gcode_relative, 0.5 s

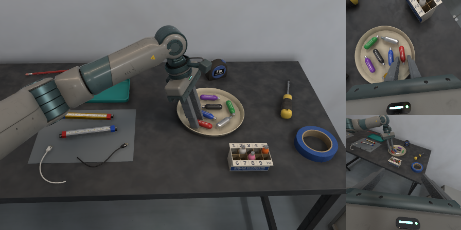R 693 -184 266, 28 79 -55, 94 -34 -1, 128. L 719 317 22, 14 -32 -94, -91 -41 0, 27. Camera 234 -95 693, 48 51 -72, 74 -67 2

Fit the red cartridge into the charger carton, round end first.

T2 G91 G1 X-0.2 Y0.7 Z-0.2 A0.0 B0.0 C0.0 S10.8
